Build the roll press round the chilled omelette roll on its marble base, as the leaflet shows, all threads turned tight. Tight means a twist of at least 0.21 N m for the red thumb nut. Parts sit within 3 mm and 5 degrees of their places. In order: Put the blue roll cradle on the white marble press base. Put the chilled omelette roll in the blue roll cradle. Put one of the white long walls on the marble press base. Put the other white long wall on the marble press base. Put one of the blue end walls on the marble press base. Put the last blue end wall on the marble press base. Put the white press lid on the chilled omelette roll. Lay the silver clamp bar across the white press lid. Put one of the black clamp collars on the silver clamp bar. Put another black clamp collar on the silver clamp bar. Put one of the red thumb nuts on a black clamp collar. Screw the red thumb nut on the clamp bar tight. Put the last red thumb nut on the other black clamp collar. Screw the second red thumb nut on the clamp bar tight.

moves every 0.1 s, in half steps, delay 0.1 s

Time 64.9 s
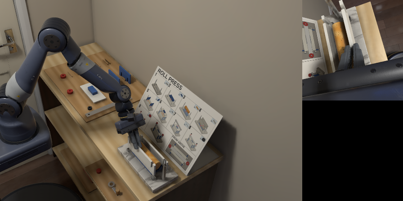C539 R498753483533582453418501443007e423640510

R498508500
R498508500
R498508498
R498508498
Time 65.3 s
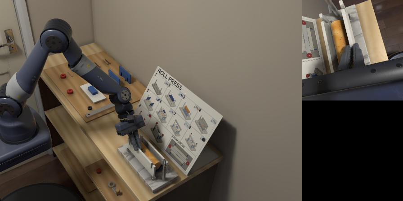C539 R498755484533582453418501442007e424641510

R500506500
R500504500
R498504500
R498506500
